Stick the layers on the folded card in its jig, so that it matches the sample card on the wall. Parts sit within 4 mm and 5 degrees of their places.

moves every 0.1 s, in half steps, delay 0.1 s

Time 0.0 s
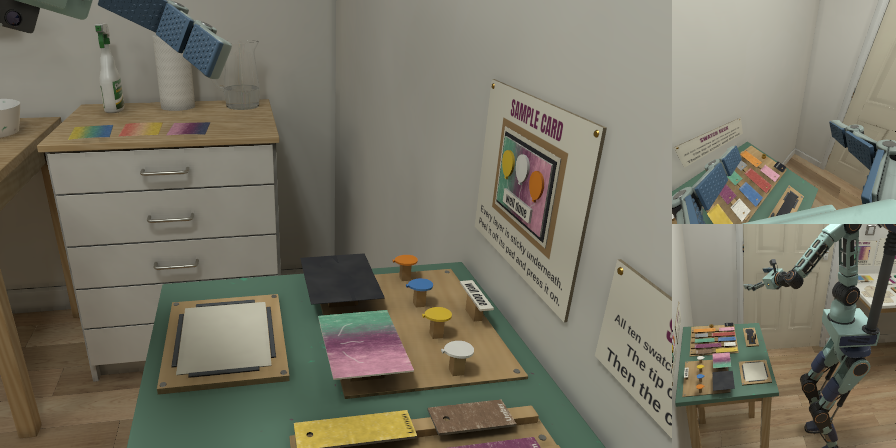C524 R466510332564529429437467430138e363430355

hold
R502504508502498501500
R506512521504494505500
R511524545507490510500
R518538568513484515500
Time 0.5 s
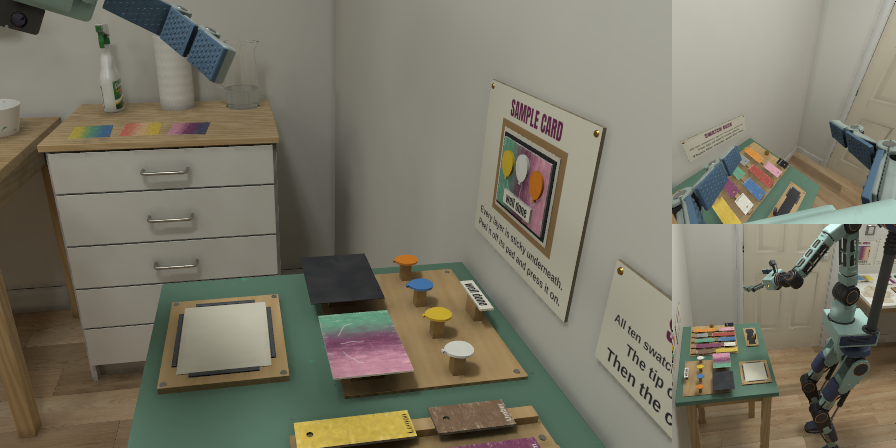C524 R468512336566533432441467426138e364430355

R523548585516478520500
R522550589517476522500
R524550593519476521500
R524550593519476521500
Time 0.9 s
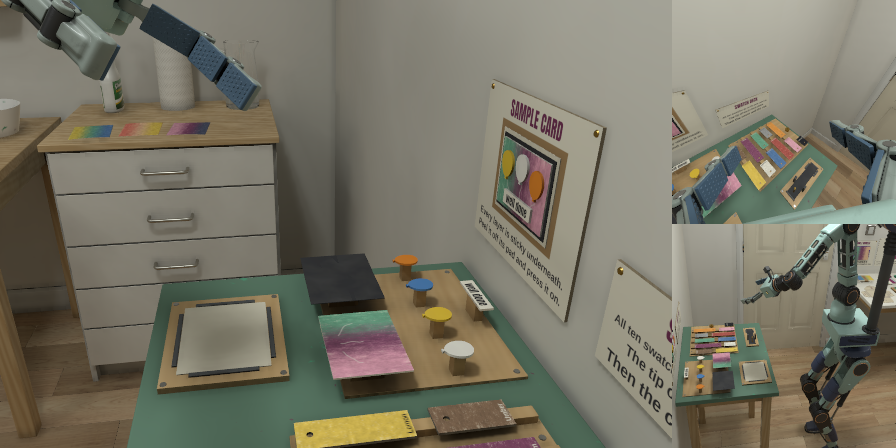C524 R472522353569549447457469415138e366430357

R524552593518476524500
R524552593519476523500
R525552593519476521500
R525550591519476521500
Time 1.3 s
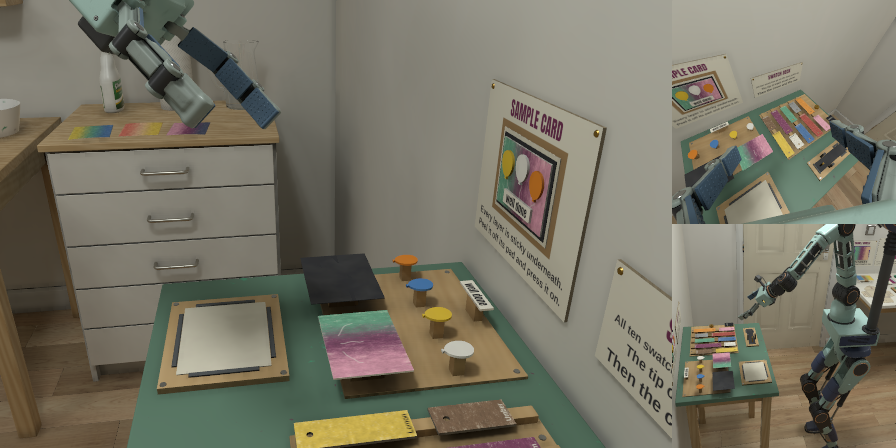C524 R478533374567567467477476406138e372432360

R523550591519476521500
R523550591519476521500
R523552591519476521500
R523550591519476521500
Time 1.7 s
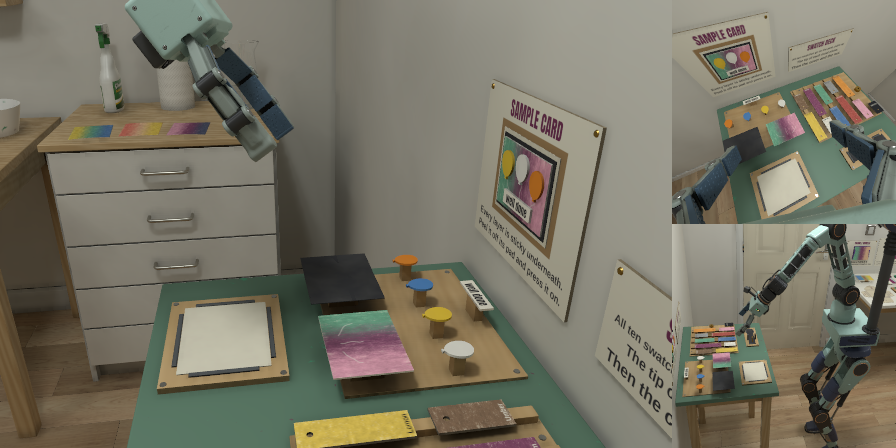C524 R484544394558580488498487401138e382436363

R521544579516480518500
R516534562513484515500
R510522539509488510500
R504512522506494505500
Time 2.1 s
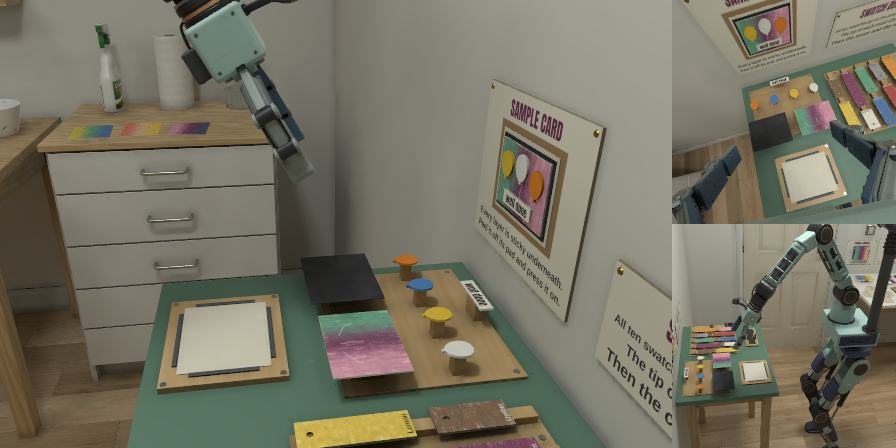C524 R488554410547588505513498401138e397443363

R501506510505496503500
R501502504
hold
hold
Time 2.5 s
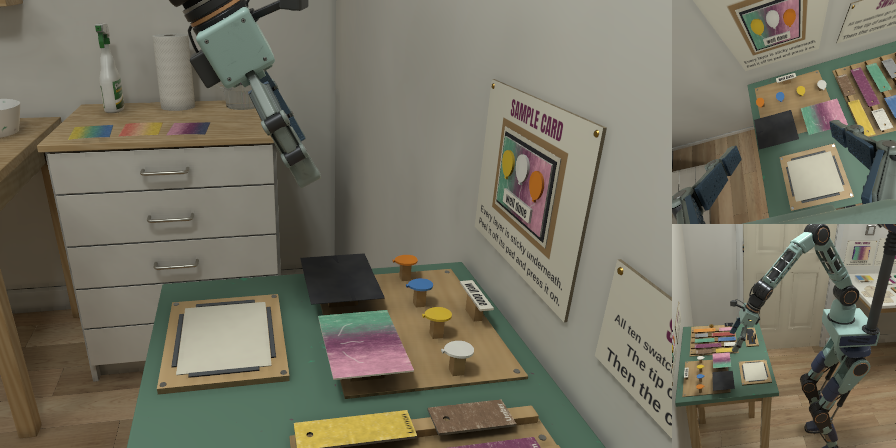C524 R489554412546588507515500401138e399444362

hold
hold
R504514505
R512532511
R523558520
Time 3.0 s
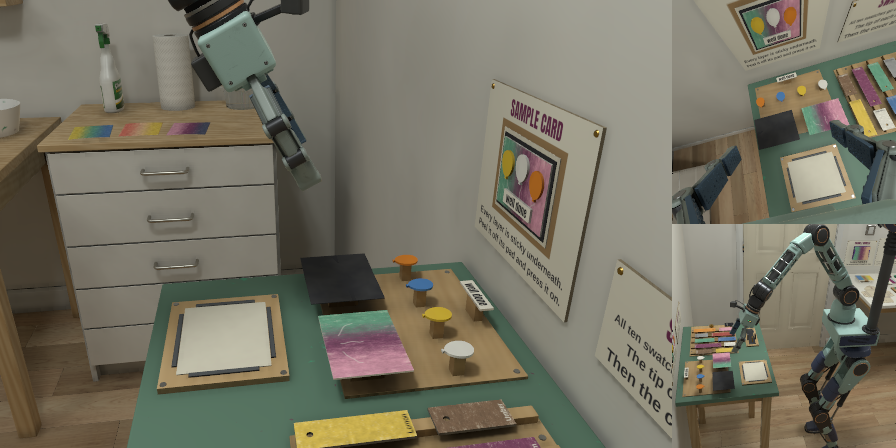C524 R490558413546588507515500401138e401446364

R531580526
R534594530
R534596531
R534596531
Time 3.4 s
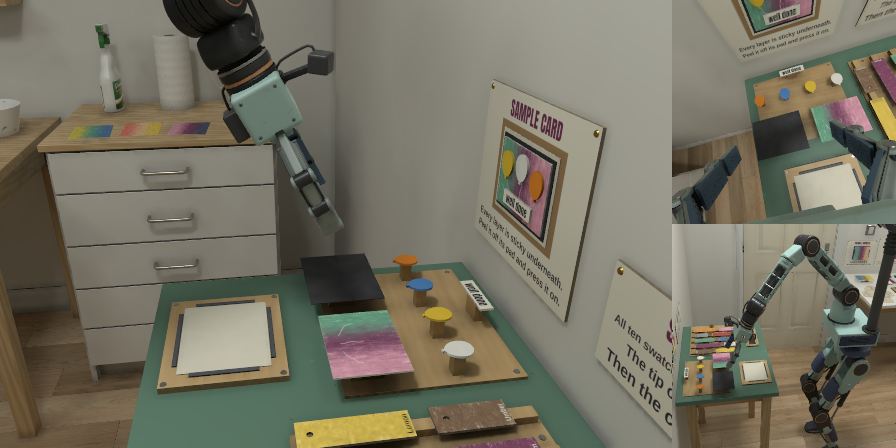C524 R497577419546589507515500401138e412458373

R532592530
R523576520
R514558512
R506534507
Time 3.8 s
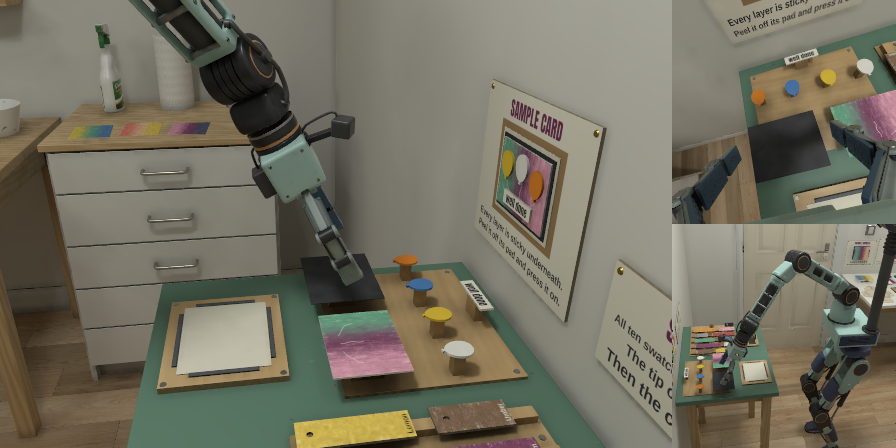C524 R502594424546589507515500401138e419471381

R502520501
hold
R500502500
hold
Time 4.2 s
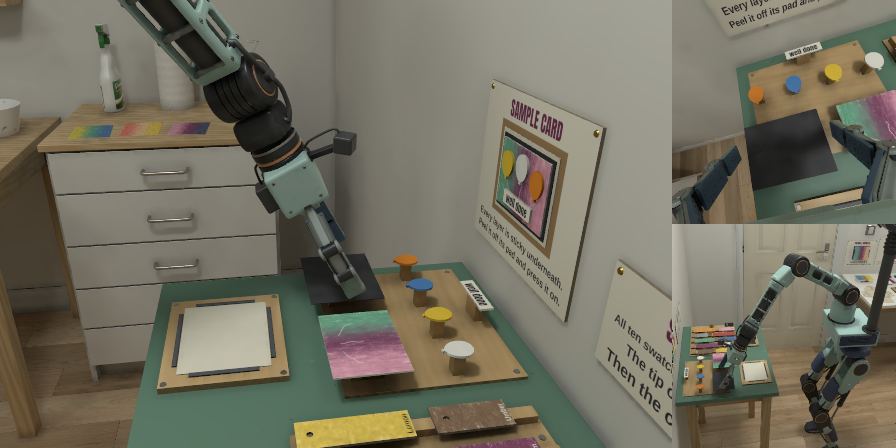C524 R503596424546588507515500401138e420473382

hold
hold
R500508500498500501500
R498516501
R496518501
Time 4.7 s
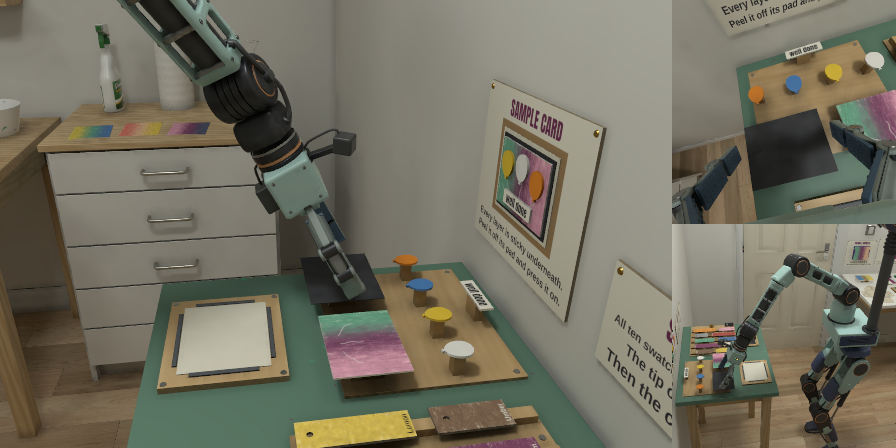C524 R503597424546588507515500401138e420473382

R496514501499498498500
hold
R500502500500500500500
hold
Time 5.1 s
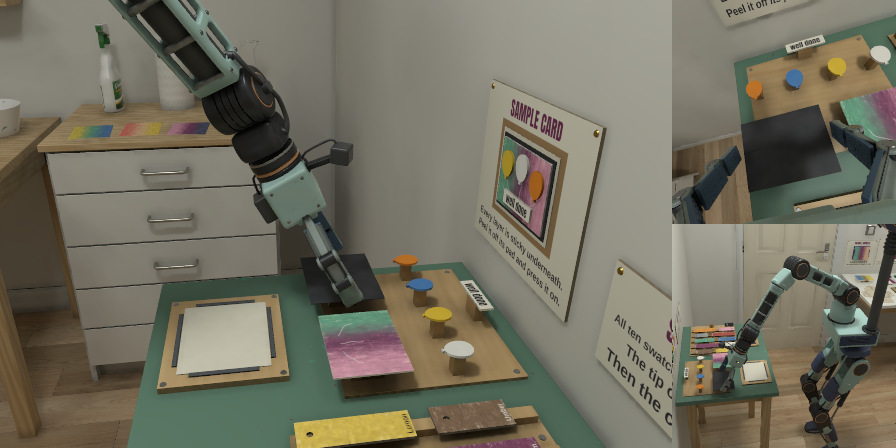C524 R502600425547588507516499401138e420475384

R500500500500500500488
hold
hold
hold
